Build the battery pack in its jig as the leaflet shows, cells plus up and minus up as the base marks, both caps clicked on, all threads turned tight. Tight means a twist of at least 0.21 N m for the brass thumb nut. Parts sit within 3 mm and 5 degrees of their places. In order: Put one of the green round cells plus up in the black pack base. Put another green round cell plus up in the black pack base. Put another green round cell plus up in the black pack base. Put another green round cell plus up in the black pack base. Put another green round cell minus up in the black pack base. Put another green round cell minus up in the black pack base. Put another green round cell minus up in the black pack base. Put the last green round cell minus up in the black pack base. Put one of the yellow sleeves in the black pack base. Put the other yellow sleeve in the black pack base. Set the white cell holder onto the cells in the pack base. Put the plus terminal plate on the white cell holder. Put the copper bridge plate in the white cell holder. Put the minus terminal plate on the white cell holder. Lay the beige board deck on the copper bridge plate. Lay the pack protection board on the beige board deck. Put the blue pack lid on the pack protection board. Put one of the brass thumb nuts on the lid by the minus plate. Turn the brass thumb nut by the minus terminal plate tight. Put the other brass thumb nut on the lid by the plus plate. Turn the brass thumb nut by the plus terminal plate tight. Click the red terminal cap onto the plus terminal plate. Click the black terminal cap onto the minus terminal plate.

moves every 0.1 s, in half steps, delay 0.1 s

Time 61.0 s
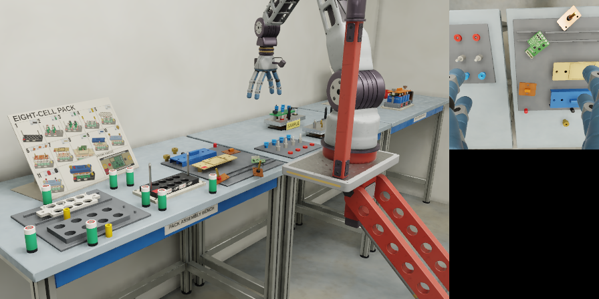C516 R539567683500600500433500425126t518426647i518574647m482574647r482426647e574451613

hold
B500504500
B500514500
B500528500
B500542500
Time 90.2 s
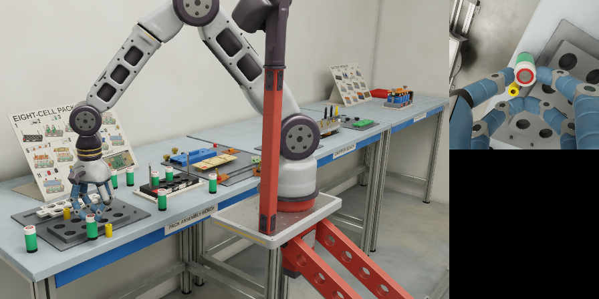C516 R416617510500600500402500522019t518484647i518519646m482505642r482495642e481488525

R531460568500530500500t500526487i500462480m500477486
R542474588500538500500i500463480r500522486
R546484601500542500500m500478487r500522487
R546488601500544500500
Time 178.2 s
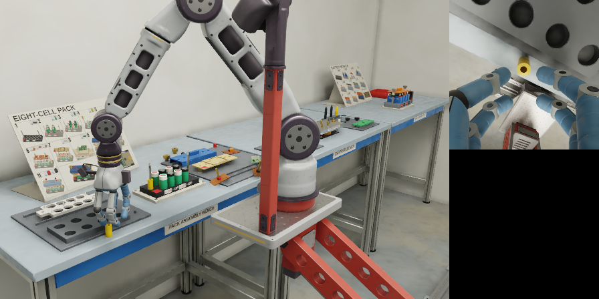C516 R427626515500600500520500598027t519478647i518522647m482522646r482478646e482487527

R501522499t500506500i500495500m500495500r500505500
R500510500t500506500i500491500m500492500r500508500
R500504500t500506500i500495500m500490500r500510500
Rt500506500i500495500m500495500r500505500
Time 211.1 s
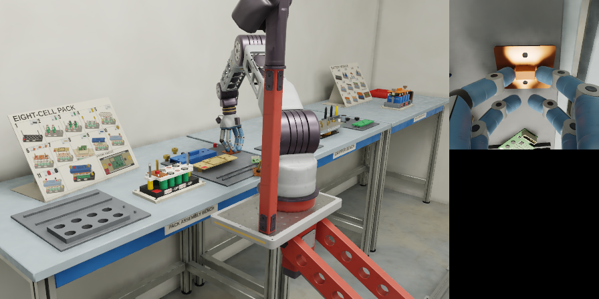C516 R510631704513598488573499568021t519483646i518520647m482511647r482489647e522523632

Rm500495500r500506500
Rt500502499i500495498m500496498r500504498
Rt500509497i500486495m500488494r500512493
Rt500512496i500481493m500484491r500516491
Rr500516492
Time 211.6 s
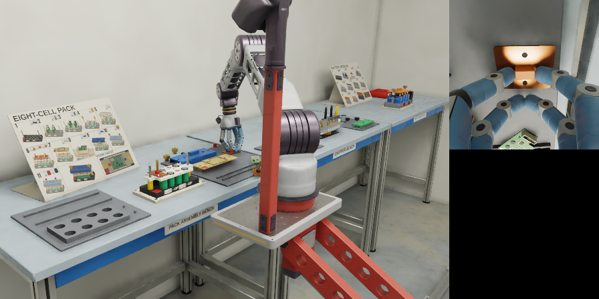C516 R510631704513598488573499568018t519484646i518518646m482506646r482495646e522523632

Rt500511496m500484492
Ri500483494r500516492
Rt500512495
Ri500482493m500484492r500517491
R500496500i500481493m500483491
R499478499t500513495r500518491
R494460492500496500500i500481492m500482490r500518490
R482450467500484503500t500514494i500480492r500519490
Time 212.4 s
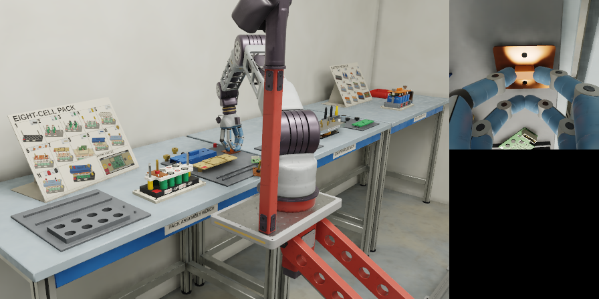C516 R510630704513598488573499568017t519485646i518517646m482506645r482495646e522522632

R469454441501472504500i500479491m500480490r500520489
R458458418501462504500t500515493i500478490m500479489r500521488
R451464405501456504500
R449466401500452506500
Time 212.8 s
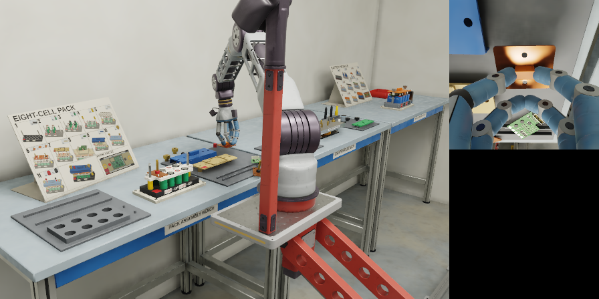C516 R504620694513599491560500580016t519485646i518517646m482506645r482495646e520509622

R448466399499452504500
R446468401500452503500
R448468399501452501500
R448468399500452503500
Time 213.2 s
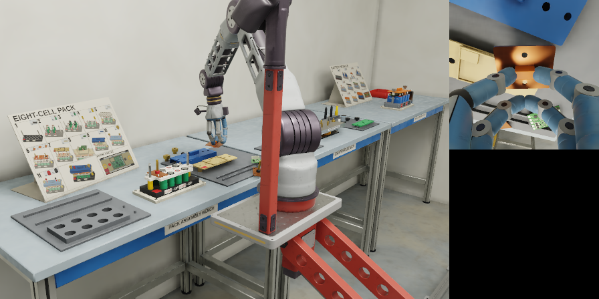C516 R493614673512599496529500596016t519485646i518517646m482505645r482495646e516494607

R448468399499452501500
R448466402500452500500
R448466402500452500500
R446468401500452500500
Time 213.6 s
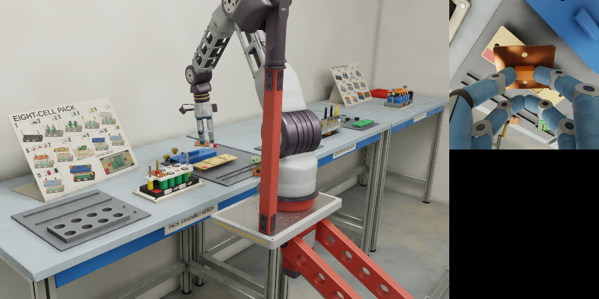C516 R482607653512599502494499600016t519485646i518517646m482505645r482495646e513484591

R448468399500452500500
R448468399501452499500
R449466401500454497500
R448468402500454497500
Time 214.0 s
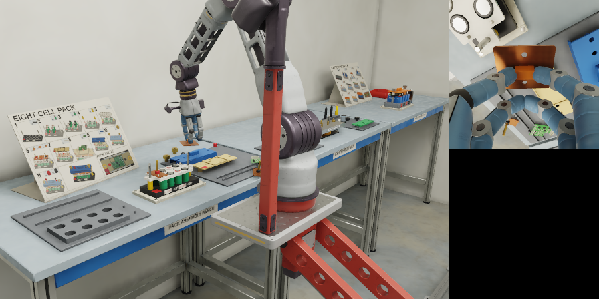C516 R471600632512599507460498592016t519485646i518517646m482505645r482495646e512477575

R448472405500454497500
R456490416501460496500
R463512432500468497500
R476550453500478497500
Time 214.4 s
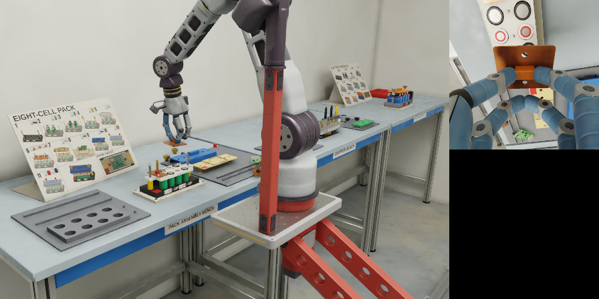C516 R460595613511599512433498574016t519485646i518517646m482505645r482495646e512473563

R485576470499486499500
R493576484499492499500
R497554494
R499528499
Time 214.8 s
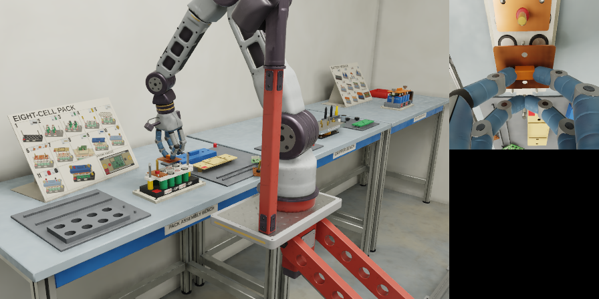C516 R456608606512598513425500566016t519485646i518517646m482505645r482495646e504477565

R500510500
hold
hold
hold
R501504501
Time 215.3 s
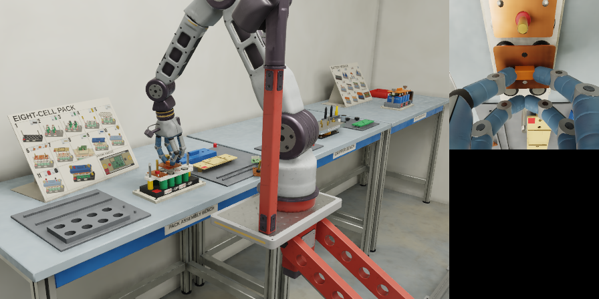C516 R456612605511598513424500566016t519485646i518517646m482505645r482495646e502478566

R503508503
R504512501500502500500
R503512500
R500512500
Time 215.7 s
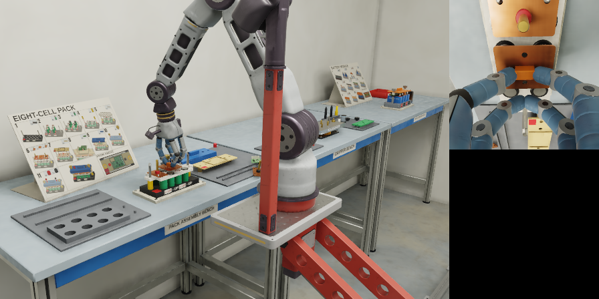C516 R457614606512598513425500566016t519485646i518517646m482505645r482495646e501479567

R500510500
R500510500
R500510500
R500508500
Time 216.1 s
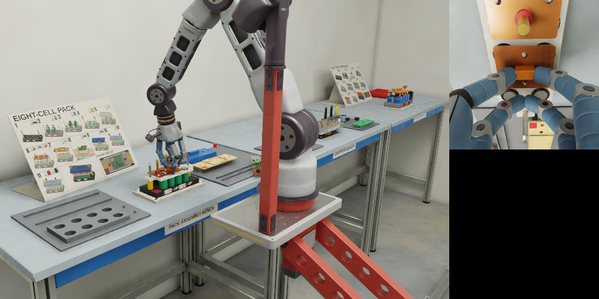C516 R457616606512598513425500566016t519485646i518517646m482505645r482495646e499480568

R500500500
hold
R501500501
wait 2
R500500500
Rt500514494i500481493m500481490r500519490
Rt500506498i500491497m500491496r500509496
R501502501t500499500i500499500m500500501r500500501
Ri500501500m500501500r500499500
Rt500499500
R500500500i500501500m500500499r500500499
